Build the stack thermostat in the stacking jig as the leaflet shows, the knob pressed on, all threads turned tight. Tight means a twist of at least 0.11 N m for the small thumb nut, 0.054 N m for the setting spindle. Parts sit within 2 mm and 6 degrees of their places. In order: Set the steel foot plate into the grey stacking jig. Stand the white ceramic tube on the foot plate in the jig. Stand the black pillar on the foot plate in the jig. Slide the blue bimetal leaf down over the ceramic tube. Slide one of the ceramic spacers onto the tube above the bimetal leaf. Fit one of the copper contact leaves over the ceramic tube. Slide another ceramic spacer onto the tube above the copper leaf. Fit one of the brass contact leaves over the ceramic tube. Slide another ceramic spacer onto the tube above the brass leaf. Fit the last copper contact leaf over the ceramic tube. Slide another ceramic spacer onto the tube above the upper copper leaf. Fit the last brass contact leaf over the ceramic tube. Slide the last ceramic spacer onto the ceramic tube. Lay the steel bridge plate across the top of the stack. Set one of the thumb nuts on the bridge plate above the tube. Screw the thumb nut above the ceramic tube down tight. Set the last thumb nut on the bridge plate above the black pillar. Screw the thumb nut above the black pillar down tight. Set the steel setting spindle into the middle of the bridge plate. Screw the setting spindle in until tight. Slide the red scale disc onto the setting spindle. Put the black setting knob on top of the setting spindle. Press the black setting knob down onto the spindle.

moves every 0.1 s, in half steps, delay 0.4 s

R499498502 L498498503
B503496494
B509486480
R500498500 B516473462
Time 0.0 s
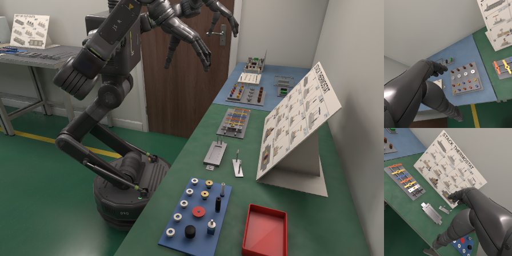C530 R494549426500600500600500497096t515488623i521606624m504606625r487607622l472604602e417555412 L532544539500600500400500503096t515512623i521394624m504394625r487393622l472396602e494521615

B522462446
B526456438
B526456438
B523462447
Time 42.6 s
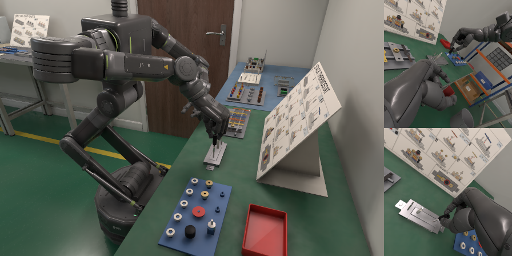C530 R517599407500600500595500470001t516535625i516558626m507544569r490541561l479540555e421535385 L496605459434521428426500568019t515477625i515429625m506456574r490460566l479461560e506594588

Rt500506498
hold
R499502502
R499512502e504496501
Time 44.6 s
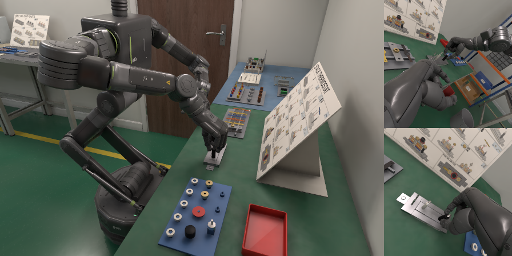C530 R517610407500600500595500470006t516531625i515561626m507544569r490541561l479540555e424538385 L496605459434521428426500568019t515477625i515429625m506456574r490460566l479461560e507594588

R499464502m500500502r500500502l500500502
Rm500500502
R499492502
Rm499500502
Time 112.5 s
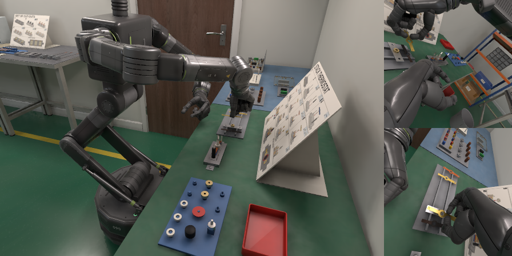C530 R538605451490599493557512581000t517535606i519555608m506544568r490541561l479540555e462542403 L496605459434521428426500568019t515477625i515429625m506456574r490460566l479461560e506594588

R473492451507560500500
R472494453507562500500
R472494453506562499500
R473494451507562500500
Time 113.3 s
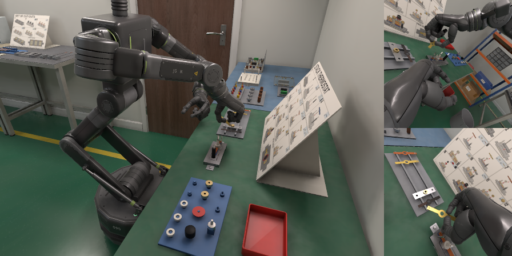C530 R529603432493599510599506516000t517535606i519555608m506544568r490541561l479540555e440535390 L496605459434521428426500568019t515477625i515429625m506456574r490460566l479461560e506594588

R472502453506548499500e463508490
R480512466504532501500
R486524478502516501500
R493530490
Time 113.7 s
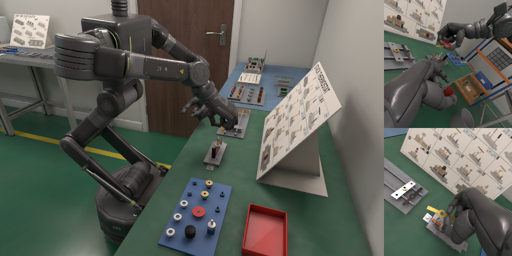C530 R524602423498599516598505481000t517535606i519555608m506544568r490541561l479540555e432534388 L496605459434521428426500568019t515477625i515429625m506456574r490460566l479461560e506594588

R497530498
R499526502
R499518504
R499508502
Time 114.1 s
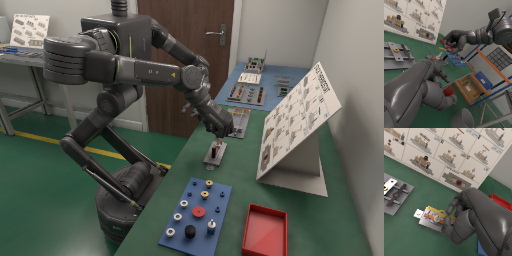C530 R521606416501598519593506463000t517535606i519555608m506544568r490541561l479540555e427537386 L496605459434521428426500568019t515477625i515429625m506456574r490460566l479461560e506594588

hold
R499498502
R498498503500502500500
hold
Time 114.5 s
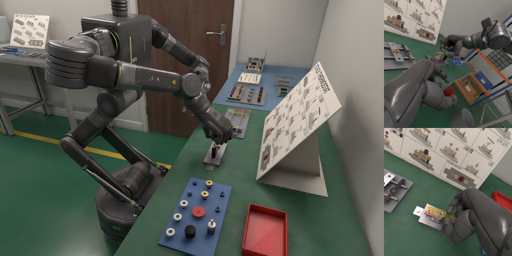C530 R521610416501598518593506463000t517535606i519555608m506544568r490541561l479540555e428538386 L496605459434521428426500568019t515477625i515429625m506456574r490460566l479461560e506594588

hold
R499498504487500501500
R498498506474502501500
R500498507469502502500
R500498507473502503500e530486509
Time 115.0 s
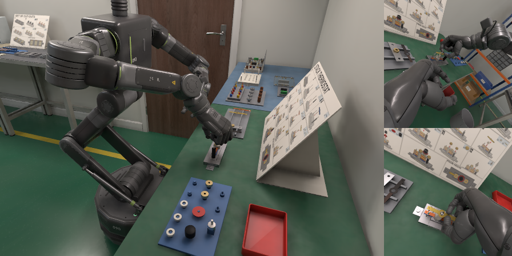C530 R521610416501598518592506462000t517535606i519555608m506544568r490541561l479540555e428538386 L496605459434521428426500568019t515477625i515429625m506456574r490460566l479461560e506594588

R499500504485500504500
R498500503
R497502500
R498500499
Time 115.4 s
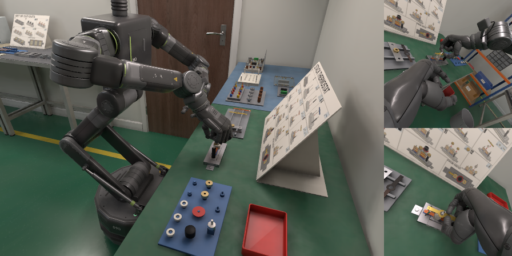C530 R521611416500600504592501461000t517535606i519555608m506544568r490541561l479540555e432537387 L496605459434521428426500568019t515477625i515429625m506456574r490460566l479461560e507594588

R498498499
R498498499
R499500502
R499502502503500500500
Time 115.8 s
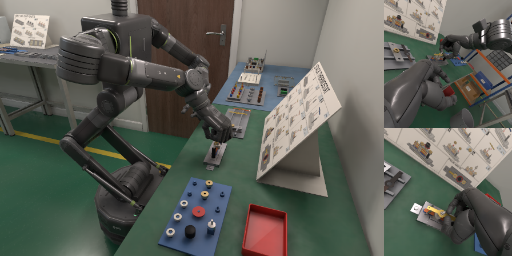C530 R520611416499600500592501461000t517535606i519555608m506544568r490541561l479540555e434536388 L496605459434521428426500568019t515477625i515429625m506456574r490460566l479461560e507593588

R499502502507500497500
R499500502508500496500
R498500503507500497500
hold
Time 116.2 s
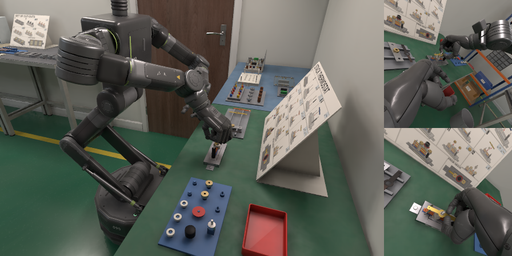C530 R520612416499600500592501461000t517535606i519555608m506544568r490541561l479540555e433537388 L496605459434521428426500568019t515477625i515429625m506456574r490460566l479461560e507593588

hold
R500496503
hold
R500498503497500500500
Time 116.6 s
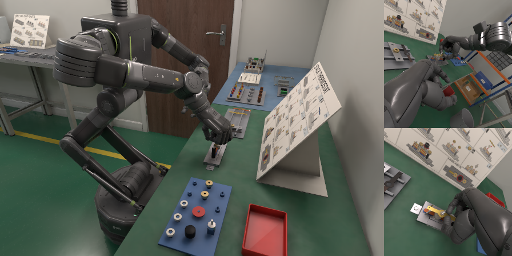C530 R520612416500600504592502461000t517535606i519555608m506544568r490541561l479540555e432538387 L496605458434521428426500568019t515477625i515429625m506456574r490460566l479461560e507593588

R499504502492500501500
R498508503486500502500
R499512504483500503500
R499510504486500502500
R499510504492500501500
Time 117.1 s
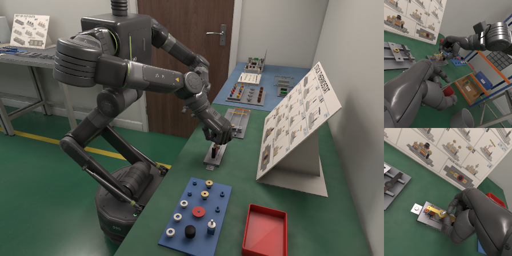C530 R521612416500600504592502461000t517535606i519555608m506544568r490541561l479540555e432537387 L496605459434521428426500568019t515477625i515429625m506456574r490460566l479461560e507593588

R498506503t500501499
R498502503t499500500i500499500
R499496502t500499500i500501500
Rt500498500i500502500
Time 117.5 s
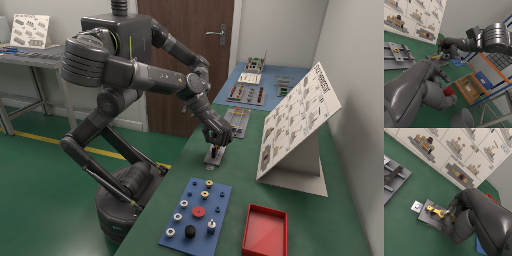C530 R520615416498600494592499461000t517535606i519555608m506544568r490541561l479540555e436538389 L496605459434521428426500568019t515477625i515429625m506456574r490460566l479461560e507593588

R499490502t501497500i500503500
R499482502t500496500i499505500m500500501r500500501
R499462502503500500500t500496500i499507499m500500502r500500502l500500502
R499434502507500497500t500498500m500500502r500499503l500499503
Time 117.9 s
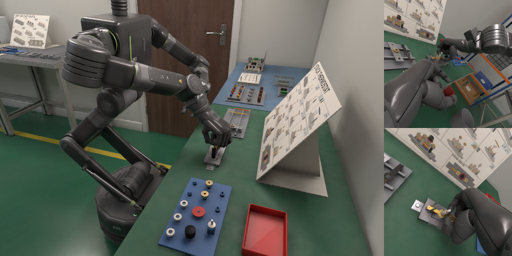C530 R520616416498600494592499461000t517534606i519555608m506544568r490541561l479540555e436538389 L496605459434521428426500568019t515477625i515429625m506456574r490460566l479461560e507593588

R499422502510500497500m500500502r500499503e471470492
R497428500508500496500m500500502r500500502
R499452502506500499500m500500502r500500502l501500501
R499474502503500500500m500500502
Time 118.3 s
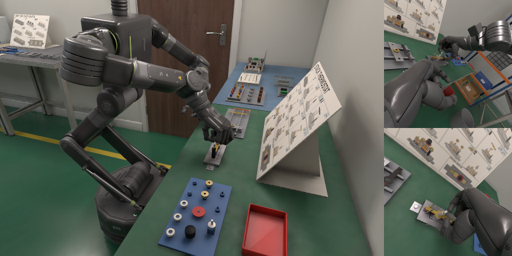C530 R520611416498600495592500461007t517530606i518562608m506544570r490541562l478540557e435537388 L496605459434521428426500568019t515477625i515429625m506456574r490460566l479461560e507593588

Rm500500502l500500501
hold
hold
Rt500499501i500501502m500500501
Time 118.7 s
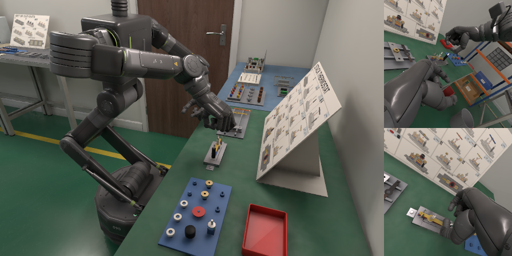C530 R520599416500600500592500461008t518530606i518564607m506543573r490540565l479539559e430533387 L496605459434521428426500568019t515477625i515429625m506456574r490460566l479461560e506594588

Rt501494508i499510511m499501512
Rt501478517i501524517m498512533
Rt500469516i504535513m499542546
Rt497468507i505529504m501554536
Ri505515499m502547515
Rt498490498i503505499m501526502
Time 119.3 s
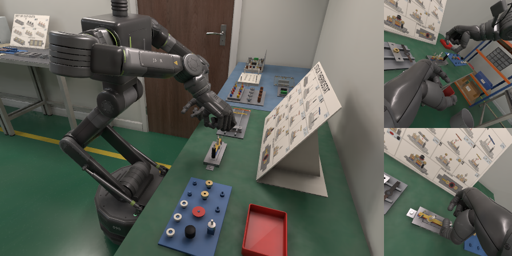C530 R520599416500600500592500461012t518528609i517567612m506543578r490540566l478539559e430533387 L496605459434521428426500568019t515477625i515429625m506456574r490460566l479461560e506594588

hold
hold
hold
R495498496500498500500t500507502i500498501m500498500
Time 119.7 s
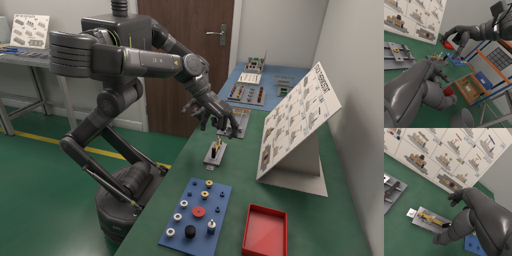C530 R520599416500600500592500461096t516491624i523605624m506600626r490540566l478539559e430533387 L496605459434521428426500568019t515477625i515429625m506456574r490460566l479461560e506594588

R494498488t500513502i500492501m500492500
R489496475500494500500t500516501i500488501m500488500
R483496463500490500500i500488500m500489500
R474494447500484500500t500509500i500489500m500489500
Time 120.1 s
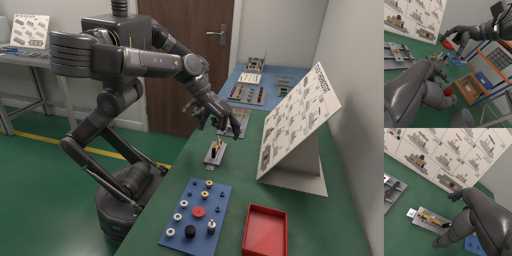C530 R520599416500600500592500461096t515490623i523605624m506606626r490540566l478539559e430533387 L496605459434521428426500568019t515477625i515429625m506456574r490460566l479461560e506594588

R469496433498480499500t500511500i500489500m500488500
R466494424498476499500t500514500i500489500m500488500
R464494420500472500500t500511500i500489500m500488500
R464494417500468500500t500509500i500488500m500488500
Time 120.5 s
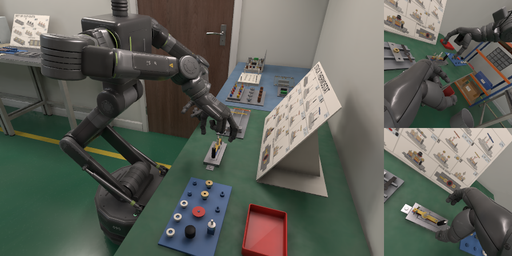C530 R517599409500600500594500467069t515506625i523589626m506592626r490540566l478539559e423535386 L496605459434521428426500568019t515477625i515429625m506456574r490460566l479461560e506594588

R464494417500466500500t500508500i500488500m500487500
R464496417498466499500t500502499i500498499m500498499
R464494417498466499500t500505499i500498499m500498499r500500498l501500498
R464496417498466499500t500499500r500500501l501500500e480504500
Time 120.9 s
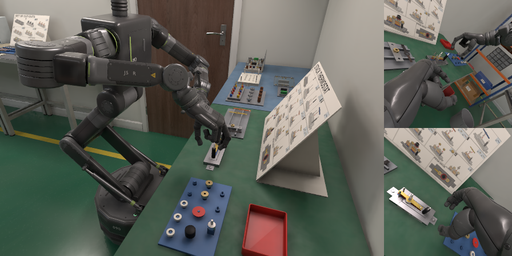C530 R511599394500600500599500484039t515521625i523575626m506576626r490540566l478539559e410539384 L496605459434521428426500568019t515477625i515429625m506456574r490460566l479461560e506594588

R464496417499466502500t500503500i500497500m500496500r500500499l500500499 Le501498498
R466494421499466502500r500501498l500500499
R465496425500468500500i500498500r500500497l500500498
R471494435498474499500t500499500i500502500m500501500r500500502l500500501
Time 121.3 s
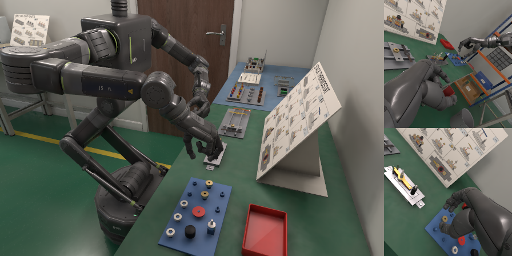C530 R504598377501600500600499506029t515526624i523569625m506570625r490540565l479539558e403541384 L495605459434521428426500568019t515477625i515429625m506456574r490460566l479461560e507594588

R475498445498480499500t500503499i500499500m500499500r500500501l500500501
R483502463497484500500t500499500i500499500r500500502l500500502
R486510475499488502500t500502500i500499500
R492520487500490500500t500502500r500500498l500500499e517496497
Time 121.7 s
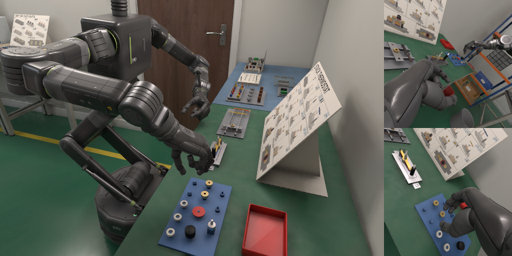C530 R497598362501600500597499526025t515527624i523567625m506568625r490540564l479539558e404542384 L496605458434521428426500568019t515477625i515429625m506456574r490460566l479461560e507594588

R496528492500492500500t500503500m500499500l501500497
R498526499500494500500t499498501m500500501r500500501l500500501
R499520502499494502500l500500502
Rt500497500
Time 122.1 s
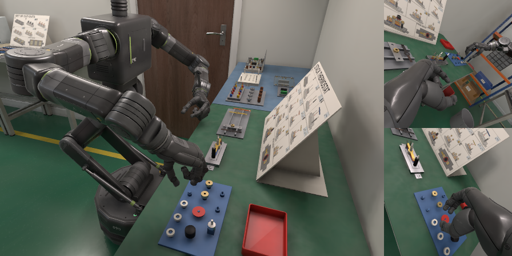C530 R495600356500600500594500534023t516529624i523567625m506566625r490540565l478539559e408542384 L496605459434521428426500568019t515477625i515429625m506456574r490460566l479461560e507594588

hold
hold
hold
R498498503
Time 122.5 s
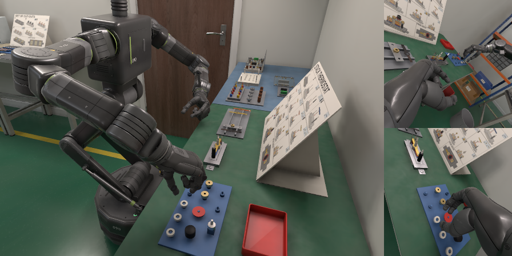C530 R495605356500600500593500538024t515527625i523567625m506567626r490540566l478539560e410542384 L496605459434521428426500568019t515477625i515429625m506456574r490460566l479461560e507594588

R498504503
R499514502
R499526502
R500536503
R500538503
R499534502
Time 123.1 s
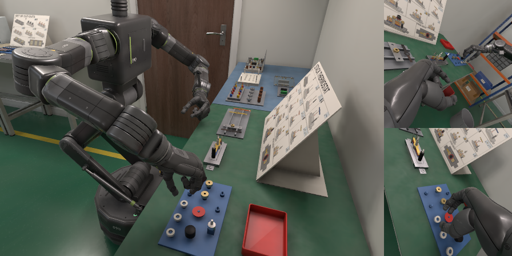C530 R495605356500600500592500538025t515527624i523567625m506567626r490540566l478539560e410542384 L496605459434521428426500568019t515477625i515429625m506456574r490460566l479461560e507594588

R499526502
R499516502
R500508503t500505500i500497500m500494499
R499502502
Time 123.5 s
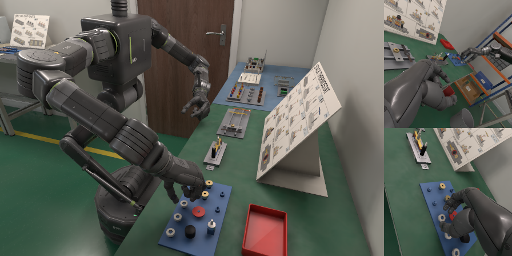C530 R495613356500600500593500538025t515527624i523567625m506567626r490540566l478539560e412544384 L496605458434521428426500568019t515477625i515429625m506456574r490460566l479461560e507594588

Ri500497500m500494499
R499498502t500504500i500497500m500496500
Ri500497500m500496500
Rt500499500i500497500m500501500
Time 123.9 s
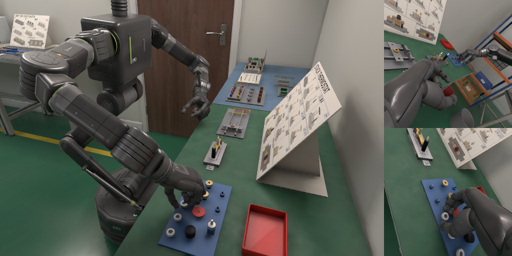C530 R495616356500600500592500538018t515530624i523565625m506562625r490540566l478539560e412545384 L496605459434521428426500568019t515477625i515429625m506456574r490460566l479461560e507594588

Ri500497501
Ri500497501
R498494503i500495500
R498488503i500493499
